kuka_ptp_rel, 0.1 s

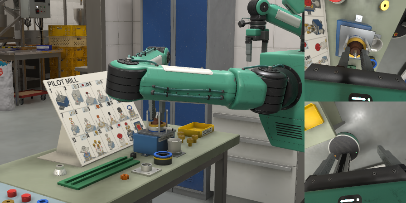R joints 123 60 -86 118 122 -110 64, 417 -284 304, 0 0 -100, 0 -100 0, 110. L joints 100 59 -90 121 99 -95 -17, 480 263 124, 0 0 -100, -98 -17 0, 28. Torso joints 577. Camera -549 1366 440, 68 -71 -17, -72 -69 0

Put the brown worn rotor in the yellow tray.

L: GRIP(0.0)
